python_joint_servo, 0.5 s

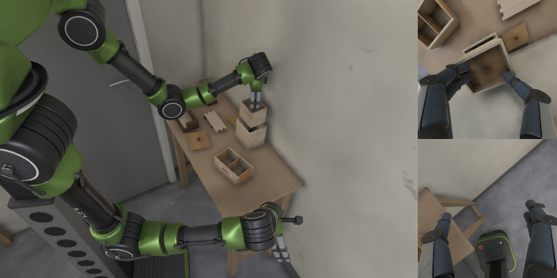R joints 9 4 103 44 -80 89, 591 -216 173, 42 0 -91, -23 -97 -11, 126, tips 0 -75 146, 12 74 147, -12 74 147. L joints 6 25 87 -38 -97 -118, 619 349 227, 0 0 -100, 19 98 0, 57, tips 0 36 146, 12 -39 147, -12 -37 146. Torso joints 756. Base. Camera 360 -572 1005, 4 68 -73, 99 -10 -4
right.servo_j([0.160, 0.070, 1.795, 0.775, -1.400, 1.560])
right.gripper.move(0.126)
right.move_thumb(0.000, -0.075, 0.146)
right.move_index(0.012, 0.074, 0.147)
right.move_middle(-0.012, 0.074, 0.147)
left.servo_j([0.111, 0.444, 1.519, -0.668, -1.685, -2.051])
left.gripper.move(0.057)
left.move_thumb(0.000, 0.036, 0.146)
left.move_index(0.012, -0.039, 0.147)
left.move_middle(-0.012, -0.037, 0.146)
torso.move(0.756)
base.move(0.000, 0.000, 0.000)

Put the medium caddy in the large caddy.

left.servo_j([0.111, 0.444, 1.520, -0.668, -1.686, -2.051])
left.gripper.move(0.126)
left.move_thumb(0.000, 0.075, 0.140)
left.move_index(0.012, -0.070, 0.142)
left.move_middle(-0.012, -0.084, 0.136)
